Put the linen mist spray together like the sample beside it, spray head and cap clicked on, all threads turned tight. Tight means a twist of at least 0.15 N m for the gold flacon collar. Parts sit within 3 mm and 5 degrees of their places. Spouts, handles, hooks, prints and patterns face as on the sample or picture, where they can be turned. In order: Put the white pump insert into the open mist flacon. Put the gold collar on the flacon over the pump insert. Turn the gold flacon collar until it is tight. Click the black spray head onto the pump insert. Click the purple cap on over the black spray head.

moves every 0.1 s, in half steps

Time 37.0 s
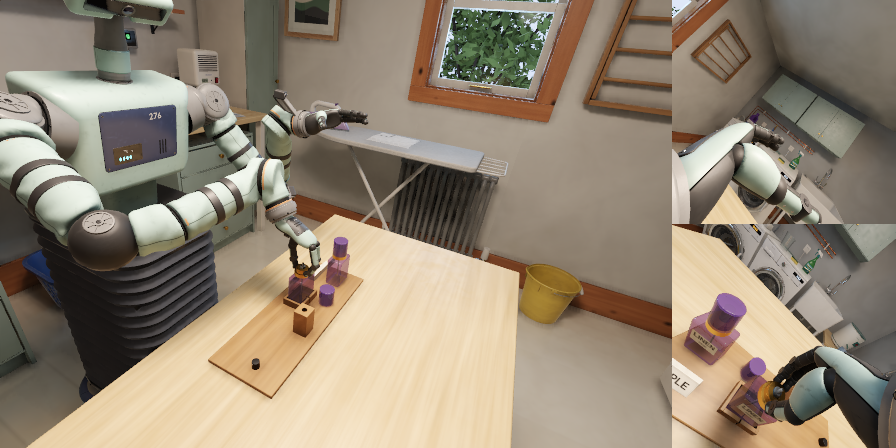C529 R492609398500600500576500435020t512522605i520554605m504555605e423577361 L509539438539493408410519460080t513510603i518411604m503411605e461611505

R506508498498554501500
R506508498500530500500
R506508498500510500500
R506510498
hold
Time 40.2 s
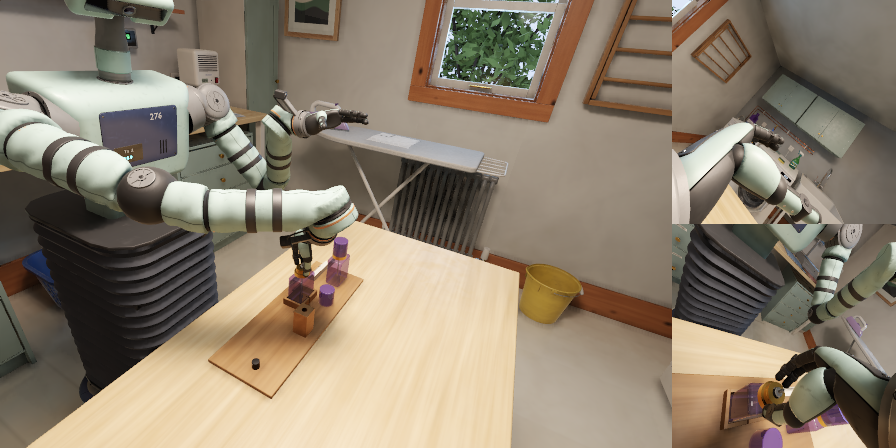C529 R492608399500600500467500594031t512517605i520561605m505561605e434564373 L509539438539493408410519460080t513510603i518411604m503411605e461611505

R510506497500494500500t500505500i500495500m500495500
R509506496500490500500t500505500
R510506497500494500500t501500500i500495500m500495500
Rt500499500i500495500m501500500
Ri500495500
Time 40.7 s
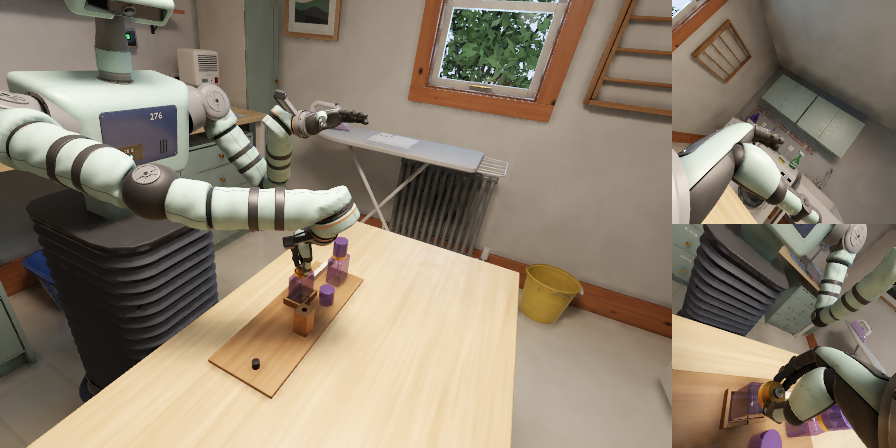C529 R492609399500600500463500593024t513519605i520555605m506556605e435563375 L509539438539493408410519460080t513510603i518411604m503411605e461611505

R512504496t500502500i499500500m500499500
Rt501510498i499498499m499496499
R512504496500502500500t501513497i499496498m499494498
R510506497500520500500t501510497
R508506497500542500500t501511498i499495499m500493498
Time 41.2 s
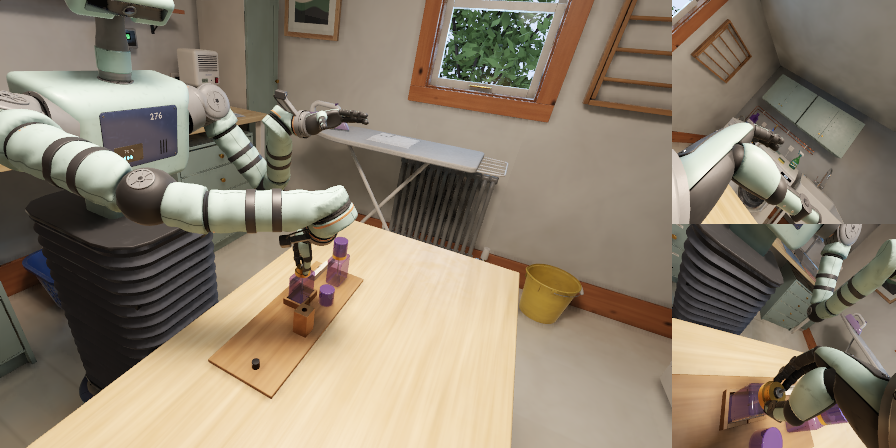C529 R492609399500600499473501596022t513521604i520554605m505556605e434564373 L509540438539493408410519460080t513510603i518411604m503411605e461611505

R504506495500566500500t501513497i499494499
R504508495500586500500t501515496m500492497
R505508496500594500500t501517495i499493498m500491496
R505508496502596499500t502519495i499492498m499490496
R505508496502596499500e441520439
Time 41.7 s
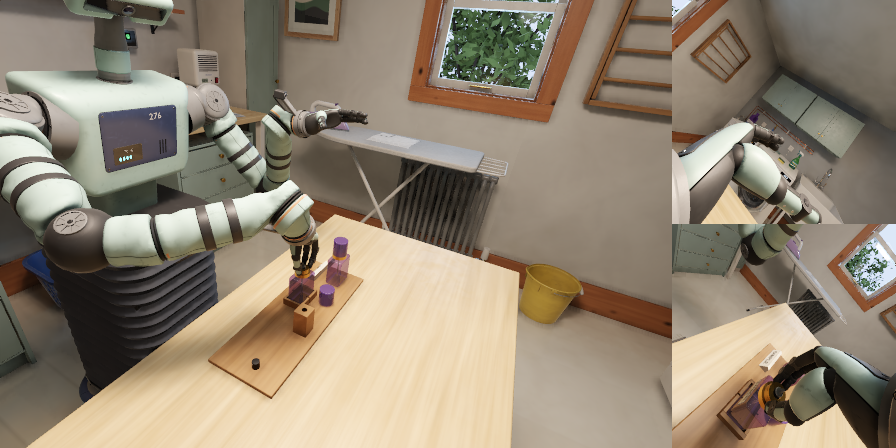C529 R492609399500600498552501585021t512522604i520554605m505557606e419574353 L508539438539493408410519460080t513510603i518411604m503411605e461611505

R503508498502596499500m499489496e455510454
R505508496502598499500i499492497e469500466
R505510496502598499500e484498482
R503508498500596500500e499500498
R503508498500596500500
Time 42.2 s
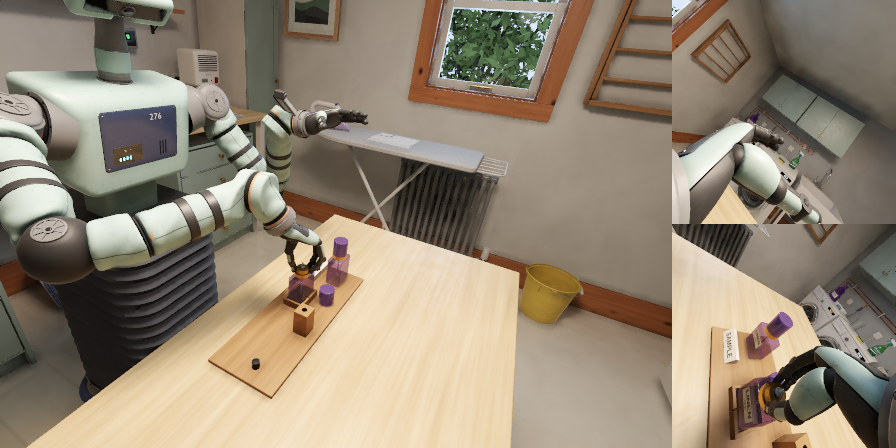C529 R492609399499600499598501520021t512521605i520553605m505556605e415575348 L509539438539493408410519460080t513510603i518411604m503411605e461611505

R505508496500598500500
R505508496500598500500
R503508498500596500500
R503508498498592501500
R505508496497576500500
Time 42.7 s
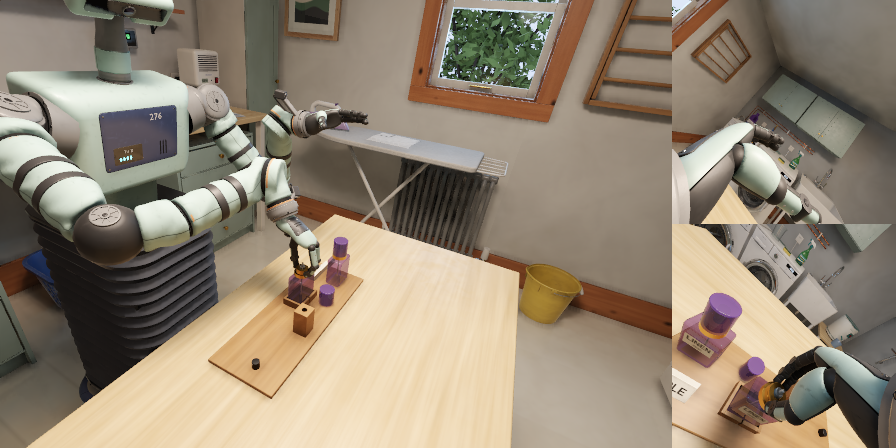C529 R492609398500600500572500430021t512521605i520553605m505556605e424575360 L509539438539493408410519460080t513510603i518411604m503411605e461611505

R506508498497556500500
R506508498500530500500
R505508496500510500500
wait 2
Rt503514496i499495499m500492497
R505506496t501505499i500498500m500497499
R506504498t500499500i500501500m500501500
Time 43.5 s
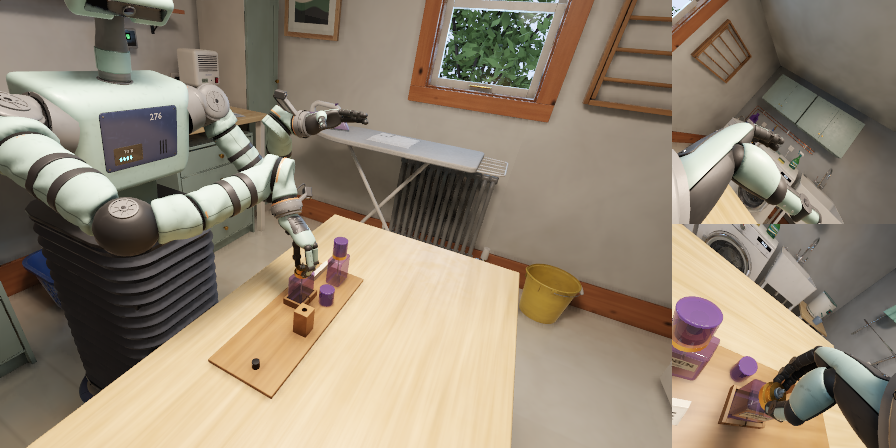C529 R492609398500600499557499418022t512521605i520554605m505556606e427575365 L509539438539493408410519460080t513510603i518411604m503411605e461611505

R506504498501496502500t500499500i500501500
R505502496501478502500t500498500i500502500m500502500
R505502496500454500500t500498500i500502500m500503500
R503504498501426502500t500496500i500503500m500504500
R502506499501404502500
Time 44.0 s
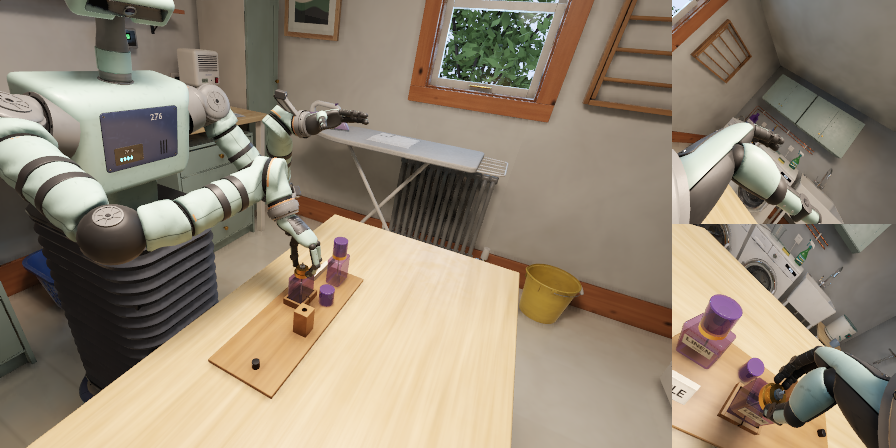C529 R493609399499600499581500442028t511518605i520557605m505560605e423576359 L509539438539493408410519460080t513510603i518411604m503411605e461611505

R503506498501394502500t500498500i500502500
R503504498503392500500t501500500i500502500
R502504499503390500500t501501500i500502500
R503502500503392500500i500502500
R504502499503392500500t501501500
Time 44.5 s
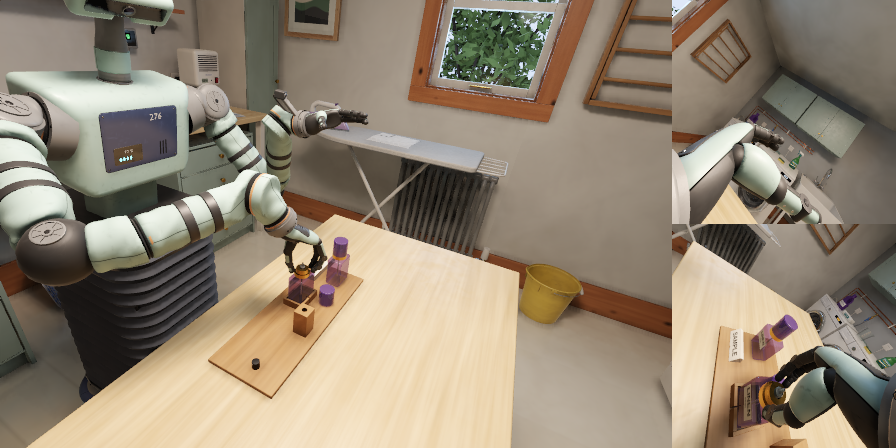C529 R492609399499600499592501539032t512517605i520560605m505561606e414575347 L509539438539493408410519460080t513510603i518411604m503411605e461611505

R505504496501392502500i500501500
R504504499501394502500
R504502499503392500500
R504502499503392500500
R507502500500396500500
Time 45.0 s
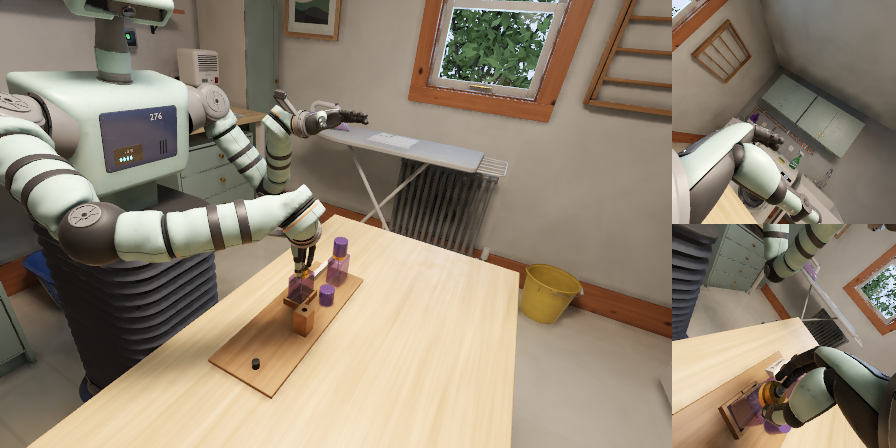C529 R492609399499600500515500599032t513517605i520561605m505561606e424571358 L509539438539493408410519460080t513510603i518411604m503411605e461611505

R509502498500416500500
R509502498500440500500
R510504497497468500500
R510504497497490500500
hold
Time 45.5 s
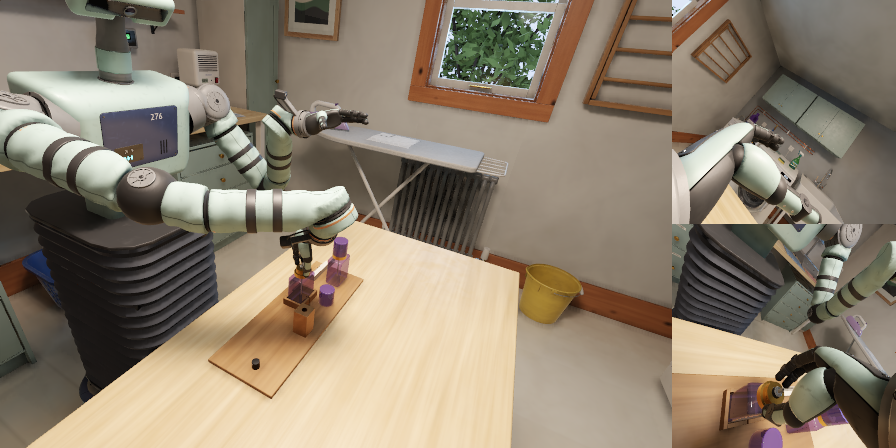C529 R492609399500600500467500595032t513517605i520561605m505561606e434564373 L509539438539493408410519460080t513510603i518411604m503411605e461611505

R509504496
hold
hold
R510506497500494500500t500506500i500496500m500495500
R510506497500490500500
